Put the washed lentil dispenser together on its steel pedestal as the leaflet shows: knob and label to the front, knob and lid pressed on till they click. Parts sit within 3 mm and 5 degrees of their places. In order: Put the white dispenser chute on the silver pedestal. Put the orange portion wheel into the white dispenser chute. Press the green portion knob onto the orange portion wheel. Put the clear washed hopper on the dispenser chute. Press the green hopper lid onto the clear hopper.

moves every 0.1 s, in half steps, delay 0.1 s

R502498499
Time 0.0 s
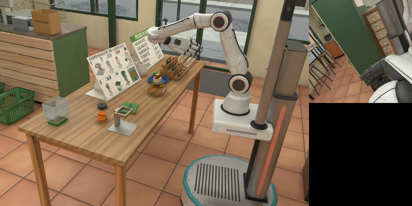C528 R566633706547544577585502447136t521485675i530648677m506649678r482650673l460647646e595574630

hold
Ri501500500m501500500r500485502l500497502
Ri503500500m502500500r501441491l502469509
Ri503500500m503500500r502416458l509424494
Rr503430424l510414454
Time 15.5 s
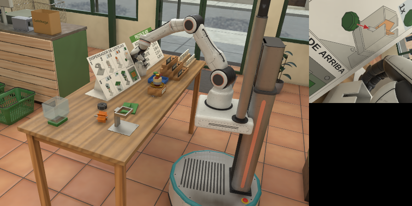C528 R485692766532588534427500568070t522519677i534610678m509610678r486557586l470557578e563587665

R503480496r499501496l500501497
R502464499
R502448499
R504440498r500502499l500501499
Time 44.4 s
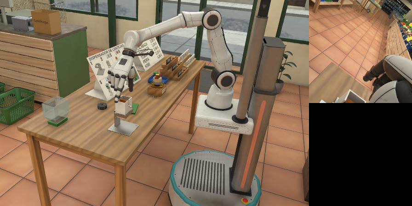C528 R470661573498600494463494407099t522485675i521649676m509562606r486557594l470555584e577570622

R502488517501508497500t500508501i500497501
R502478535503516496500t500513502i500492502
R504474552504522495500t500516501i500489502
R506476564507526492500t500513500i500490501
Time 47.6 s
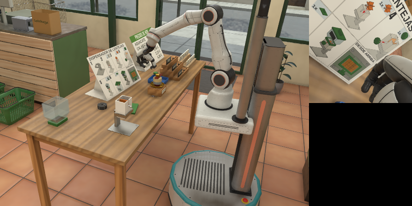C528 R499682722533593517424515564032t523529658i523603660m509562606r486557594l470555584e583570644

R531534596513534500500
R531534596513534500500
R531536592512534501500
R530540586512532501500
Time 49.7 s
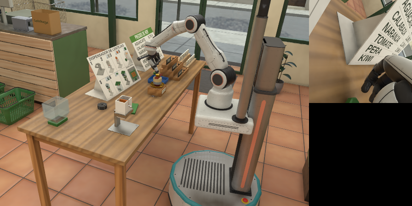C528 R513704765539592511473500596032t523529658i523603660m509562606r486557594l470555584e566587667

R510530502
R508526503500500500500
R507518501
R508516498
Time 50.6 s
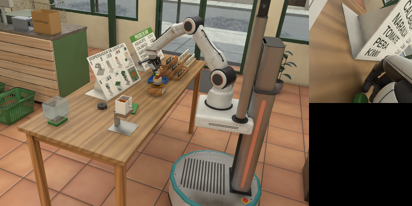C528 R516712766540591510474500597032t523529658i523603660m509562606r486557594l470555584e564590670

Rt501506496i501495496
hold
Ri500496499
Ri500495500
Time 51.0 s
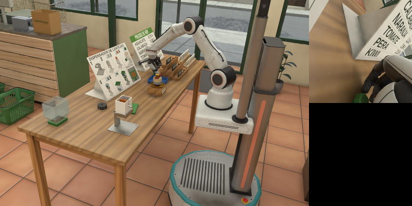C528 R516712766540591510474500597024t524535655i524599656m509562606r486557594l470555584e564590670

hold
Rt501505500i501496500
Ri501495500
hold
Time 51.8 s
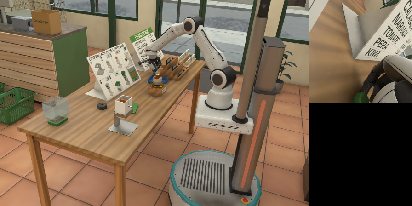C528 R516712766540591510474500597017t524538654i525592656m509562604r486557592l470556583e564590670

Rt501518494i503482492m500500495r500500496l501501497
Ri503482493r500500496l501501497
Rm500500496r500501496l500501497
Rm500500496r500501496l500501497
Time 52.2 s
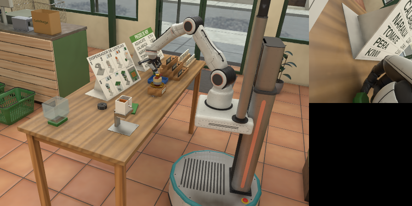C528 R516712766540591510474500597016t524540654i525592656m509561597r486557586l470557578e564590670

R502494499
R502478499i503482492m500500496r499501496l500501497
R502458499
R501436497m500501497r499501497l500501498
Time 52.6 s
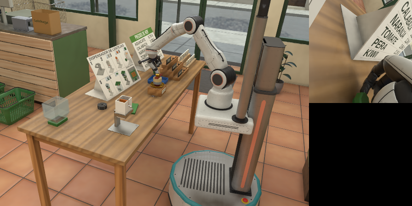C528 R516709766540591511474500597016t524540654i525592656m509561592r486558582l470559574e564590669

R501422497
R501408497t502517494m500502498r500502499
R502402499
R502398499
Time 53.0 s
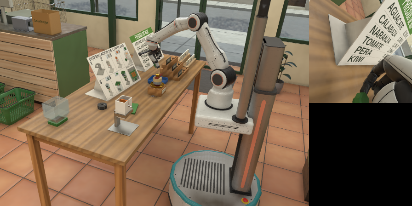C528 R516692766540591511474500597017t524539654i525592656m509563589r486560580l469559573e569584665

R504406498
R502418499
R502430499
R501460497
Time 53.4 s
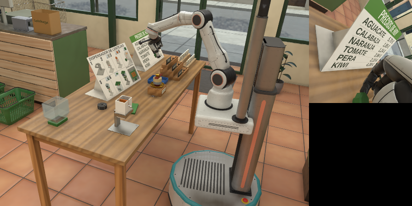C528 R516675766539591511474500596017t524539654i525592656m509564589r486560580l469559573e574579660

hold
hold
hold
hold
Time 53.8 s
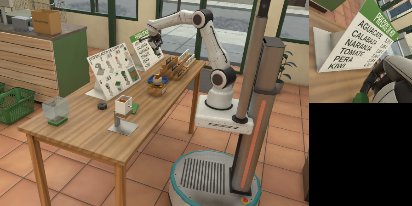C528 R515670766540591510474500597017t524539654i525592656m509564589r486560580l469559573e575578659

B500503500
B501509500
B502515500
B503521500
B503528501
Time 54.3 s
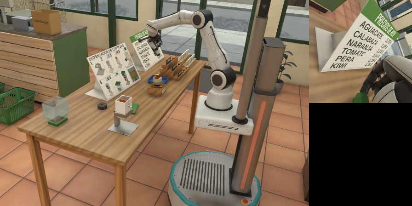C528 R514670763540591510474501597017t524539654i525592656m509564589r486560580l469559573e573578656

B503534501
R503496496 B504539501
B505544500
B506549500
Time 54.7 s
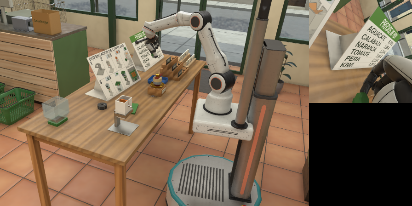C528 R510670749540591510474501597017t524539654i525592656m509564589r486560580l469559573e569578643

B506553501
B507557501
B507561501
B507564501
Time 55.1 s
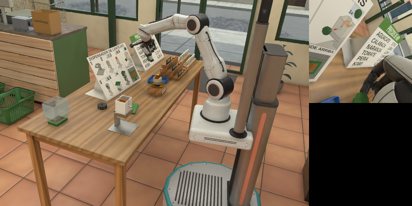C528 R502670727540591510474501596017t524539654i525592656m509564589r486560580l469559573e561578621

B507568501
B508569501
B508570501
B508571501
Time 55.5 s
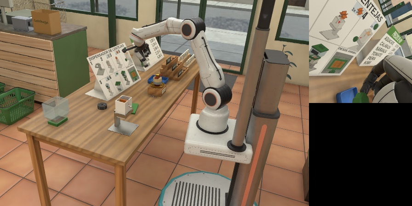C528 R492670699540591511473500596017t524539654i525592656m509564589r486560580l469559573e551578593

B508574501
B508572502
B508571501
B508571501
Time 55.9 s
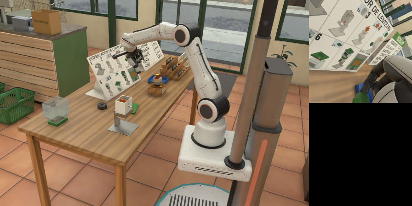C528 R482670672540591511473500596017t524539654i525592656m509564589r486560580l469559573e541578563

B508569501
B508568501
B507564501
B507561501
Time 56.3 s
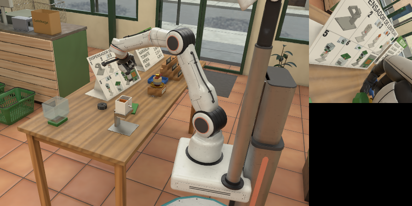C528 R470670639540591511473500596017t524539654i525592656m509564589r486560580l469559573e531578533

B507557501
B506554501
B506550501
B505544501
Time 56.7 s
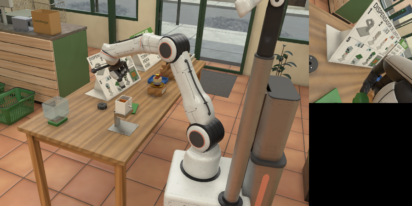C528 R462670614540591511472500596017t524539654i525592656m509564589r486560580l469559573e523578509

B505539500
B504533500
B503527501
B502522501
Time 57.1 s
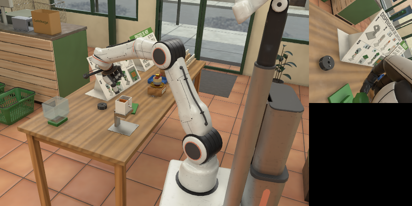C528 R456670598540591511472500596017t524539654i525592656m509564589r486560580l469559573e517578492

B502516500
B501510500
hold
hold
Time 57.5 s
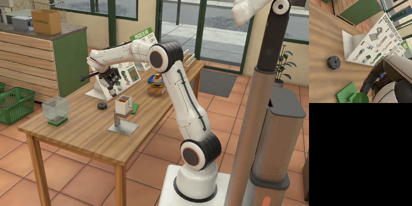C528 R453670590540591511472500596017t524539654i525592656m509564589r486560580l469559573e515578485

hold
hold
hold
R505492497498504505500t503517494r500501499
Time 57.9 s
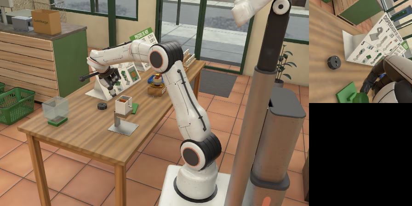C528 R454670590540591511472500596017t524539654i525592656m509564589r486560580l469559573e515578485

R512484497494510512500
R519478498493516517500
R522476496490518520500
R525474492489520523500
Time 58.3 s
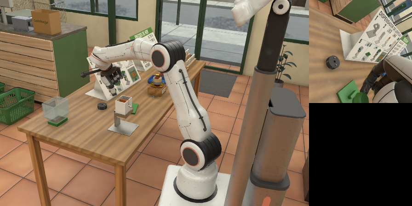C528 R455668590533594505479502598017t525539654i525592656m509564589r486561580l469559573e517577485

R530474492487522524500
R531474491485524525500
R532476489486524527500
R536478487488524526500
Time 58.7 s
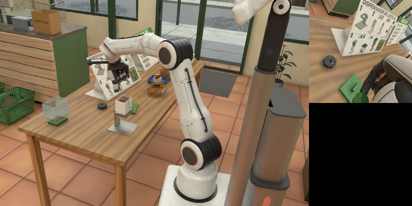C528 R460663588516598492494509599017t526539654i525592656m509564589r486561580l469559573e523574483

R536480487487522524500
R536484487487522524500
R539486484488524526500
R540490483488524526500
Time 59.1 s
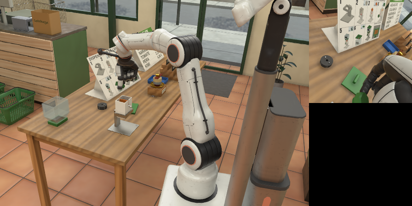C528 R465659585497599483508517598017t526539654i525592656m509564589r486561580l469559573e531571479

R540492481487522524500
R541498480485522525500
R539500479488522526500
R541504478488524526500
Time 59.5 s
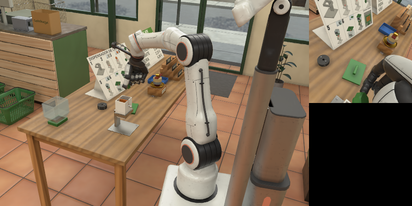C528 R472658581474594477520529594017t526539654i525592656m509564589r486561580l469559573e538568474

R540508476487522524500
R537514475487522524500
R536518474488522526500
R532522474488522526500
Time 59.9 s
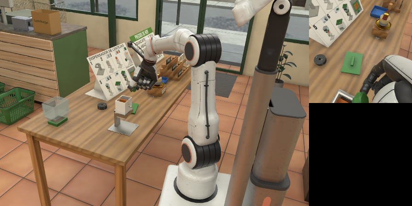C528 R480659576452584475529542586017t526539654i525592656m509564589r486561580l469559573e544566468

R530526474487522524500
R526532476487522524500
R524534475487522524500
R519538475487524524500
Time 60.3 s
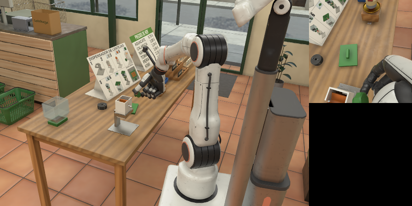C528 R486664570430568479534558574017t526539654i525592656m509564589r486561580l469559573e547565463

R514538478488524526500
R510540480488522526500
R507540481488522526500
R499536485487522524500
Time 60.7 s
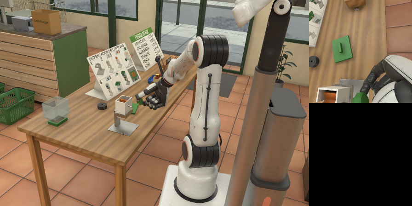C528 R488672566415552486533571562017t526539654i525592656m509564589r486561580l469559573e548565462

R497530488489522523500
R494522492491520522500
R496516495492518520500
R495510498492514515500
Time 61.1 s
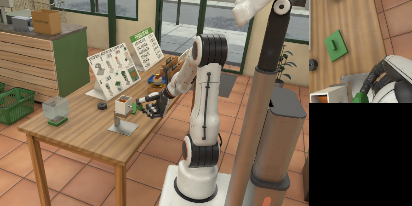C528 R487678564406534497528582550017t526539654i525592656m509564589r486561580l469559573e548565465

R495506498494510512500
R496502497
R499500498498502501500
hold
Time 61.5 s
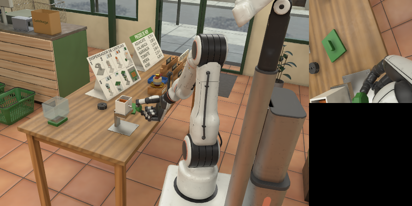C528 R486679564403526503525586545017t526539654i525592656m509564589r486561580l469559573e548566467

hold
hold
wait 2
R497498499t501517494i503482491
hold
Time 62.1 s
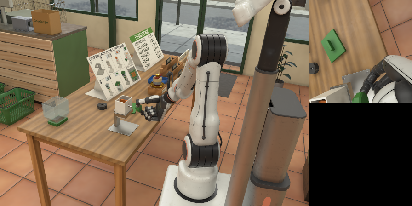C528 R486679564404526504525586544017t526539654i525592656m509564589r486561580l469559573e548566467

hold
hold
R495500498502500504500
R487500495503498505500
R481500498503498505500
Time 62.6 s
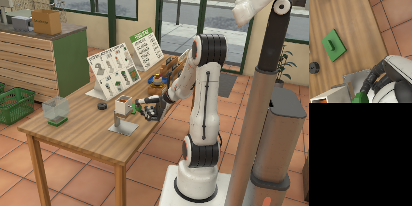C528 R485679564403525504524586545017t525539654i525592656m509564589r486561580l469559573e548566467

R481500502
hold
hold
R499498498
